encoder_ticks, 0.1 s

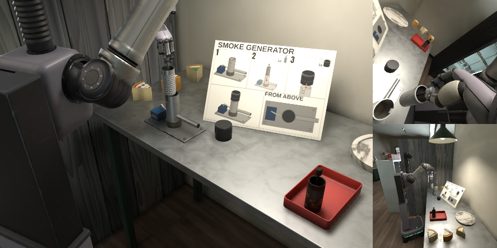R joints 140 21 45 97 134 106 -4, 410 -128 1137, -1 0 -100, -62 -79 0, 9, tips 13 28 104, 20 50 106, 5 48 106, -9 36 47. Torso joints 833. Base. Camera -528 -696 1563, 75 41 -52, 45 -89 -5
3638,2283,2557,3152,3576,3259,2007,9,13,28,104,20,50,106,5,48,106,-9,36,47,833,0,0,2048

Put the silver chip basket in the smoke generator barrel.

3631,2275,2559,3138,3574,3263,2000,0,14,39,101,19,44,104,5,42,103,-9,36,47,833,0,0,2048
